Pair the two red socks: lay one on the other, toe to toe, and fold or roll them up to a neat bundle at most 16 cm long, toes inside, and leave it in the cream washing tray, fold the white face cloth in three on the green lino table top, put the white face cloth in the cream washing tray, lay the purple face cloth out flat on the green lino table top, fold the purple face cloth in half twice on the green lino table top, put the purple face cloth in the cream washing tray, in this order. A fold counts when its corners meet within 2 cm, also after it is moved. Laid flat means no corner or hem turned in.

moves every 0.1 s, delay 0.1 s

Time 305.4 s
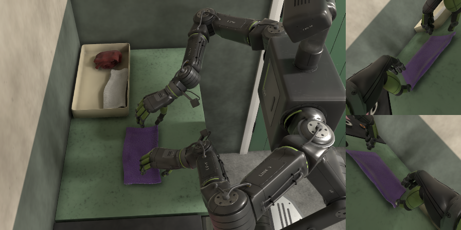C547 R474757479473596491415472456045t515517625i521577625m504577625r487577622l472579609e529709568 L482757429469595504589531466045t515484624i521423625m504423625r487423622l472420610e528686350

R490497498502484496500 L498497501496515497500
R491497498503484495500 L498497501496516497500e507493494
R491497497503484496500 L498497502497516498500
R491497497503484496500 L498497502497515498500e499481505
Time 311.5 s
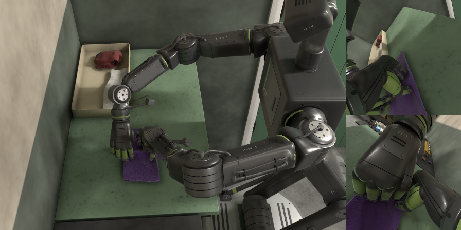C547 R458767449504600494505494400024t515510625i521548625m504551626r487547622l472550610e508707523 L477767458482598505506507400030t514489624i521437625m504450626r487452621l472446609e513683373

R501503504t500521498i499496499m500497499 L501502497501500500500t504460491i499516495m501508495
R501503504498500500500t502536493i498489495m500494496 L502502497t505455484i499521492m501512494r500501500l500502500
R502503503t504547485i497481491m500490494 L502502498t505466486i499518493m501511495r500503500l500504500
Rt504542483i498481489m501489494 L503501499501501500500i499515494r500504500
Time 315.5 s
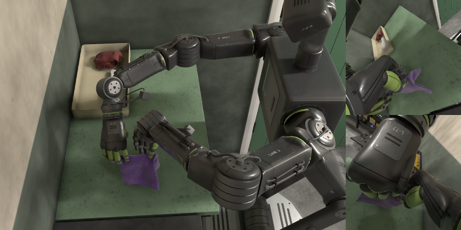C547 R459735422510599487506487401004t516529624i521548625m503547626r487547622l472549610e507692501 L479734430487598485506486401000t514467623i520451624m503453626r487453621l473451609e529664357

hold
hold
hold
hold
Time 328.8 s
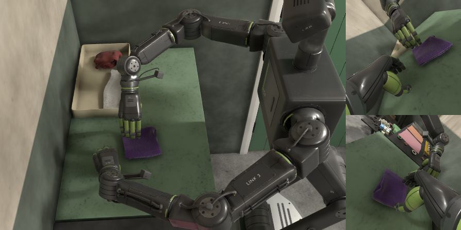C547 R463753468500600498506498400066t515506624i521588625m504587625r487588622l472590609e512699545 L445758433487593535521537410050t515486624i521421625m504421625r487420622l472418609e521710363

R490512485488500499500
R492514488491500500500
R497512494496500500500
R500511498
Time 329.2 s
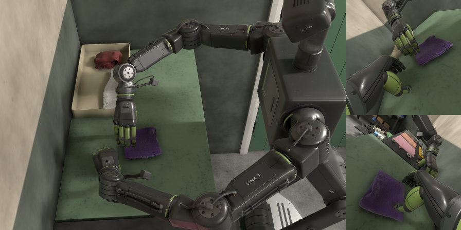C547 R459758463501599484505484401066t515506624i521588625m504587625r487588622l472590609e512706542 L445758433487593535521537410050t515486624i521421625m504421625r487420622l472418609e521710363

R502509500
R502507502
R500503504
R500500507
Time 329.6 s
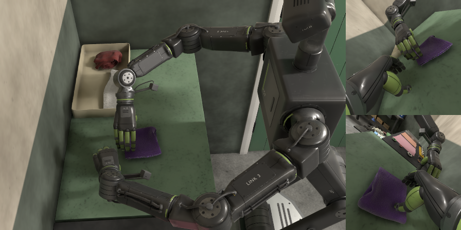C547 R459762462501599483505483402066t515506624i521588625m504587625r487588622l472590609e512709541 L445758433487593535521537410050t515486624i521421625m504421625r487420622l472418609e521710363

R500499508
R501499507499500500500
R501499506e501498502
R501499504
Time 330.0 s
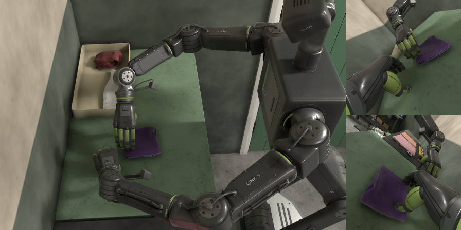C547 R459762465501599483505483402066t515507624i521588625m504587625r487588622l472590609e513710542 L445758433487593535521537410050t515486624i521421625m504421625r487420622l472418609e521710363

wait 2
Rt499499500
hold
R501499502
R501499503
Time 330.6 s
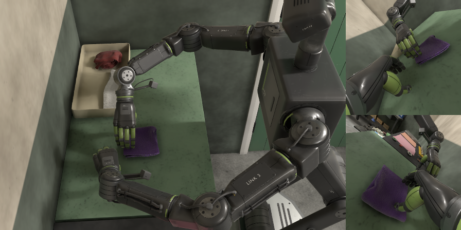C547 R459763466501598483505483402066t515507624i521588625m504587625r487588622l472590609e513709543 L445758433487593535521537410050t515486624i521421625m504421625r487420622l472418609e521710363

R500497504
R501495503
R501493502
R502492502
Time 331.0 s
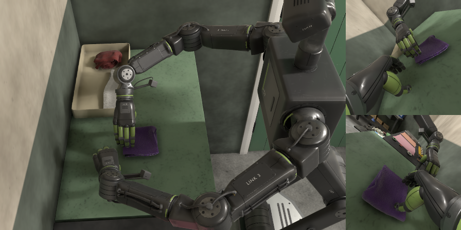C547 R458762467501598483505483402066t515506624i521588625m504587625r487588622l472590609e513708543 L445758433487593535521537410050t515486624i521421625m504421625r487420622l472418609e521710363

R502489502
R502486501
R502489501501500500500 L500498500499500502500
R503495501 L498498500498499504500
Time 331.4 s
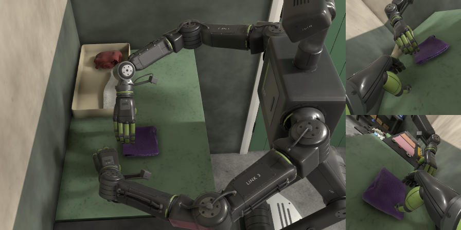C547 R459758467501598483505483402066t515506624i521588625m504587625r487588622l472590609e513706545 L445758433487593535521537410050t515486624i521421625m504421625r487420622l472418609e521710363

R504497500502500501500 L495498499496499508500
R504496500503500501500 L492498498494499511500
R505495500503500500500 L490497498493498513500
R506496501504500500500 L490497498492498514500e499492498
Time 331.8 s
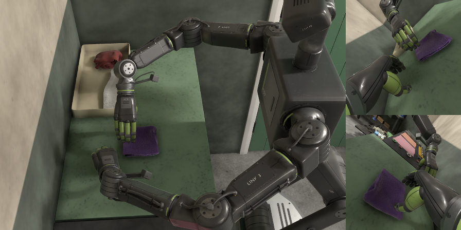C547 R460756467500599486505486401066t515506624i521588625m504587625r487588622l472590609e513705545 L442758432476592530518534408050t515486624i521421625m504421625r487420622l472418609e521709362

R505496501504500500500 L490498498492498515500
R505495500504500500500 L489498498492498515500
R506495499504500500500 L489498498492498515500
R506495500504500501500 L489497498492499515500
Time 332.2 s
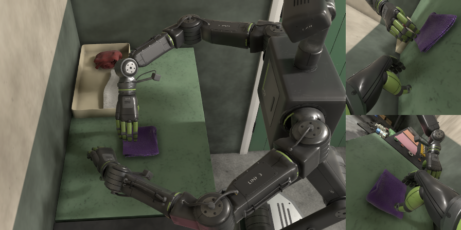C547 R462755468500600492505492400066t515506624i521588625m504587625r487588622l472590609e513702545 L436757431456588518515527405050t515486624i521421625m504421625r487420622l472418609e521706360

R505495501503500501500 L490498498492499515500
R505495500503500500500 L490498498492498515500
R505496500503500500500 L490499499492498515500e495487504
R505497500503500500500 L491501500492499514500e492481508
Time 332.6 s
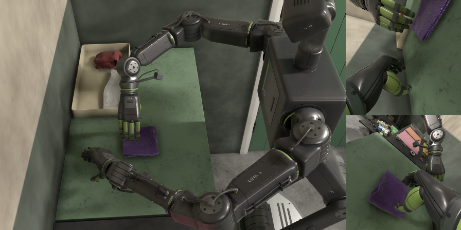C547 R463753468500600497505497400066t515506624i521588625m504587625r487588622l472590609e512699546 L430756429437577506513518402050t515486624i521421625m504421625r487420622l472418609e521704360

R503498501502500500500 L495502500493499512500e493489507
Re499496497 L499502501494500509500e498498502
L502504504495502507500
L501503503496501508500
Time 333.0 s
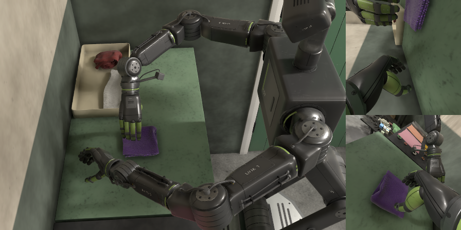C547 R464752468500600500505500400066t515506624i521588625m504587625r487588622l472590609e512697545 L426757429423564498510509401050t515486624i521421625m504421625r487420622l472418609e519701362

R502500500 L501508501494500510500
L499505501493500512500
L499505501494500510500
L499503501496500507500
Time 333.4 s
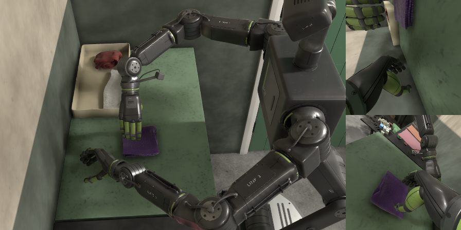C547 R464752468500600500505500400066t515506624i521588625m504587625r487588622l472590609e512697545 L426759429415553494509503400050t515486624i521421625m504421625r487420622l472418609e523714361

hold
L501499501499500501500
hold
hold
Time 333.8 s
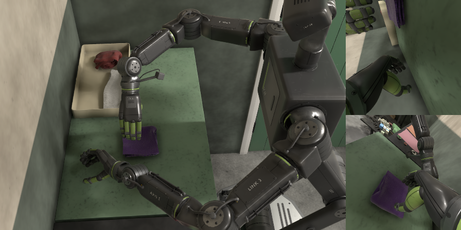C547 R464752468500600500505500400066t515506624i521588625m504587625r487588622l472590609e512697545 L425760429412547492509500400050t515486624i521421625m504421625r487420622l472418609e525719362

hold
hold
L502499500
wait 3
L503499502500503500500
L506498504500505500500
L508498506500508501500
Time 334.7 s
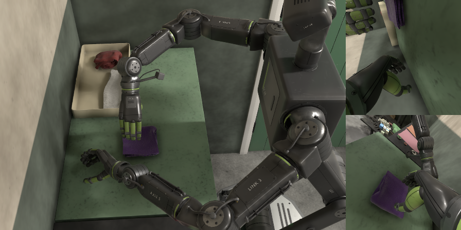C547 R464752468500600500505500400066t515506624i521588625m504587625r487588622l472590609e512697545 L425760429412548494507500400050t515486624i521421625m504421625r487420622l472418609e524718362

L511499509500512501500
L512498508500513500500
L513497507500514500500
L513498508500514500500
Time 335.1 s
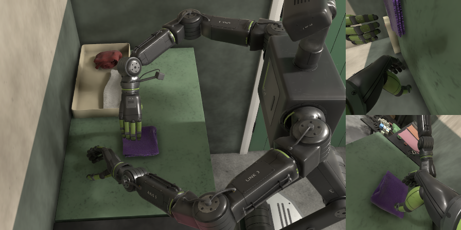C547 R464752468500600500505500400066t515506624i521588625m504587625r487588622l472590609e512697545 L429760433412547508492500400050t515486624i521421625m504421625r487420622l472418609e520704361

L512499508499513499500
L510500506499510499500
L507499503500506499500
L504500502
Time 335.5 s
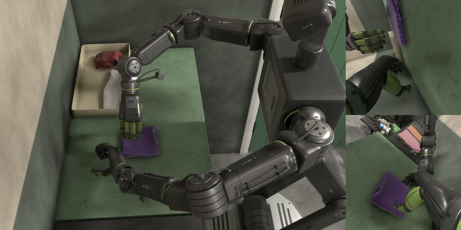C547 R464752468500600500505500400066t515506624i521588625m504587625r487588622l472590609e512697545 L434760437415547524473500404050t515486624i521421625m504421625r487420622l472418609e516692366

L502500501499501500500
hold
hold
L500498503499502501500
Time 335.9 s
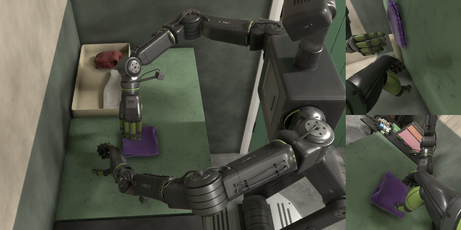C547 R464752468500600500505500400066t515506624i521588625m504587625r487588622l472590609e512697545 L435760437416548526471500404050t515486624i521421625m504421625r487420622l472418609e516691367

L497497507497504503500
L494497512495507505500e493501514
L492497516493510506500e491502519
L491497519492512506500e489500525
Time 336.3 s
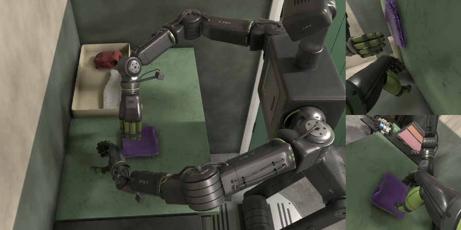C547 R464752468500600500505500400066t515506624i521588625m504587625r487588622l472590609e512697545 L433760440416545529465494407050t515486624i521421625m504421625r487420622l472418609e514690370

L490495520491513507500e489501527
L490497520491513508500
L490498519491513507500
Re499499498 L490494519492512507500e492506529
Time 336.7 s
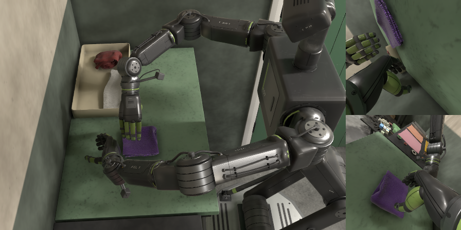C547 R464752468500600500505500400066t515506624i521588625m504587625r487588622l472590609e512697546 L428759450418540541448476418050t515486624i521421625m504421625r487420622l472418609e509691384

Re499499498 L492496518492511507500e494511525
L494498512494508505500e497509520
L497498508496505503500e497509514
L500498504e498505508
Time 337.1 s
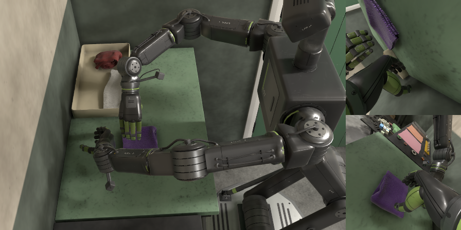C547 R464752468500600500505500400066t515506624i521588625m504587625r487588622l472590609e512697546 L424758457421538548439464429050t515486624i521421625m504421625r487420622l472418609e507693391

L501498501500501501500
hold
hold
hold
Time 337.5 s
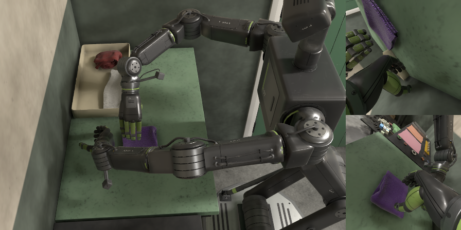C547 R464752468500600500505500400066t515506624i521588625m504587625r487588622l472590609e512697546 L424758458422538550438462431050t515486624i521421625m504421625r487420622l472418609e507694392

hold
L501499499
L501499498
hold
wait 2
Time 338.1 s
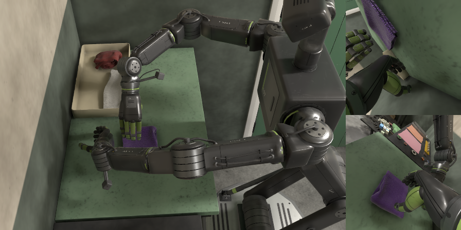C547 R464752468500600500505500400066t515506624i521588625m504587625r487588622l472590609e512697546 L424758457422538550438462431050t515486624i521421625m504421625r487420622l472418609e507694392

R500501497502500498500t500488500i500512500m500512500r500512500l500508497
R498504492504500496500t500484499i500515500m500516500r500515500l500511496
R495508486506501493500r500514500
R493511483508501491500l500506497
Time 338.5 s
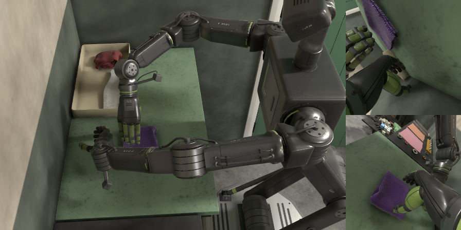C547 R464754466504600504505504400092t514494624i521601625m504600625r487600622l472599605e511697542 L424758457422538550438462431050t515486624i521421625m504421625r487420622l472418609e507694392

R494513484508501492500i500501500
R496512488506500494500
R498512495503500496500
R500511500
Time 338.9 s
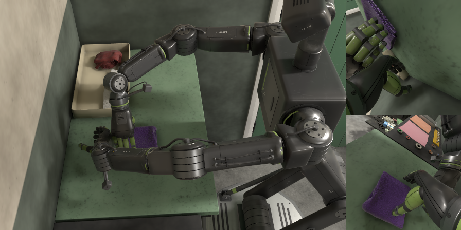C547 R461760460516598514506513401096t514490623i521603625m504603625r487604622l472602603e507699525 L423758457422538550438463431050t515486624i521421625m504421625r487420622l472418609e507694392

R501508502
R501506503
L503497501500500499500
hold
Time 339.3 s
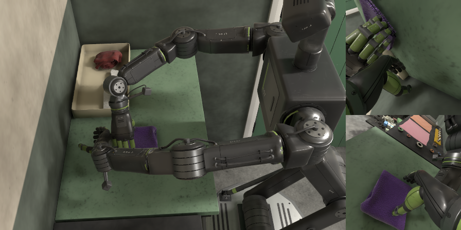C547 R461762460515598513506513401096t514490623i521603625m504603625r487604622l472603603e507701524 L423758457421537550439462431050t515486624i521421625m504421625r487420622l472418609e507694392

hold
R502503503
R502505504500501498500
R501508504
R501509505
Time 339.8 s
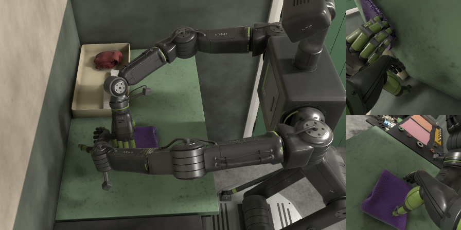C547 R461763460515598513506512401096t514490623i521603625m504603625r487604622l472603603e507702524 L423758457421537549439462431050t515486624i521421625m504421625r487420622l472418609e507694392

R501507506500501498500
R500504506499501498500
R500502507
R500501508500501499500
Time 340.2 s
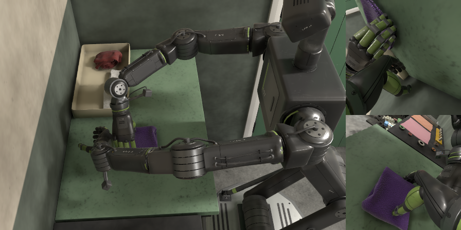C547 R461766462515598512506511401096t515490623i521603625m504604625r487604622l472603603e507704525 L423758457422538549438462431050t515486624i521421625m504421625r487420622l472418609e507694393

R500501508t501500500
R500501508m500497501
R501501507m500496501
R501501505m500495501 Lm500500501
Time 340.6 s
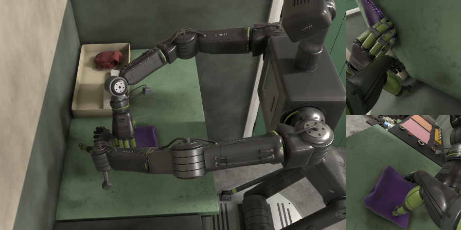C547 R461766464516598511506510401096t515491624i521603625m504607624r487604622l472603603e508704527 L424758457422538550438463431050t515486624i521421625m504421625r487420622l472418609e507694393

Rm500494501
Rm500493502
hold
Rm499493502
Lm500500499
R501499502504500500500
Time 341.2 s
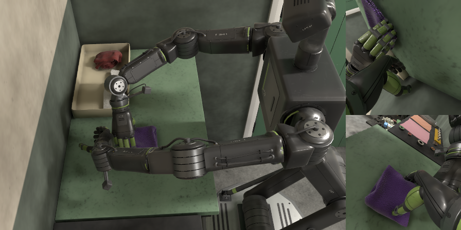C547 R461766465516598511505510401096t515490624i521603625m504605625r487604622l472603603e508704527 L424758457422538550438463431050t515486624i521421625m504421626r487420622l472418609e507694392

R501497502508500500500m499493501
R501495500511500501500e496487484
R501494498512500501500m500495500
R501494496509500501500
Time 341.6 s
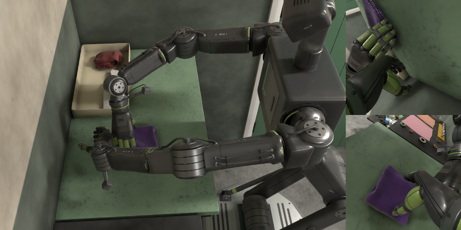C547 R461765465516597519506519402096t515490623i521603625m504602626r487604622l472603603e507701524 L423758457422538550438463431050t515486624i521421625m504421625r487420622l472418609e507694393

R501495494m500499500 Lr501500500
R501495493m500501500
R501494494m500504499
R503491496497500502500m500504499
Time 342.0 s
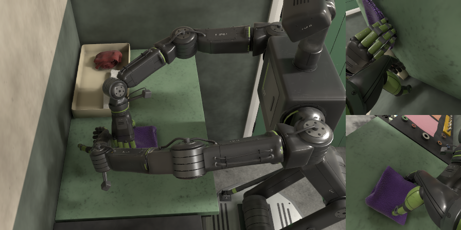C547 R461764463515595527506526404096t515490623i521603625m504599626r487604622l472603603e506699521 L423758456422538550438463431050t515486624i521421625m504421625r488420622l472418609e507694393

R505487499492500505500
R507484503488499508500 Lr499500500
R510484504486498509500m500501500
R509487504488499507500
